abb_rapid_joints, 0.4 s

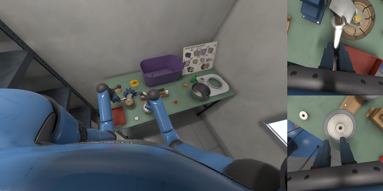R joints -37 10 109 0 -111 140, 420 38 154, 11 8 -99, 97 -24 8, 24. L joints 24 2 111 17 -107 112, 447 312 118, 19 -22 -96, -76 -65 0, 13. Torso joints 672. Base. Camera 97 15 853, 51 11 -85, 21 -98 0
T_ROB_R: MoveAbsJ [-36.8,9.9,108.8,-0.1,-111.1,140.4], vmax, fine, tool0;
T_ROB_R: g_MoveTo 24.1;
T_ROB_L: MoveAbsJ [24.2,1.6,110.9,17.1,-106.6,112.3], vmax, fine, tool0;
T_ROB_L: g_MoveTo 13.5;
Set_torso [671.9];
Set_base [0.0,0.0,0.0];

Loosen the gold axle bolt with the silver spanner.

T_ROB_R: MoveAbsJ [-36.8,9.9,108.7,-0.1,-111.1,140.4], vmax, fine, tool0;
T_ROB_L: MoveAbsJ [21.4,-5.0,117.5,16.5,-105.1,117.3], vmax, fine, tool0;
T_ROB_L: g_MoveTo 0.0;
Set_base [0.1,0.0,0.0];
